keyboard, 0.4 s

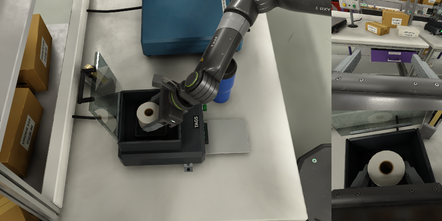R -108 874 486, -69 72 4, 6 0 100, 67. L 700 863 -223, -99 12 9, 9 -4 100, 110. Camera 1004, -6 87 50, 100 7 0

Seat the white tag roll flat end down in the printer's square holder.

R> a1 f9 x10
